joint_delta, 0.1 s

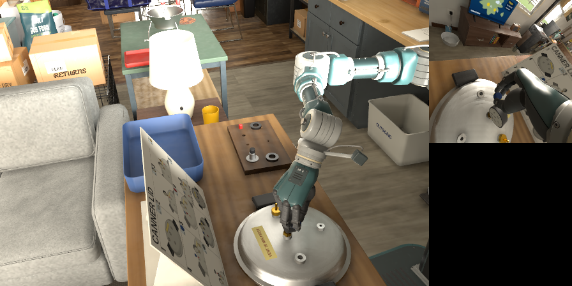R joints 93 18 -89 85 69 -63 42, 622 94 145, 0 0 -100, 87 49 0, 11, tips 15 33 124, 24 59 126, 6 60 125, -10 43 56, -22 42 51. Torso joints 613. Base. Camera 988 662 829, -25 -79 -57, -94 34 -6

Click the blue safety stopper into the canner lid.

R470468476473463534522489t502517494i498490497m500491496r500500500l500500500 B500500500
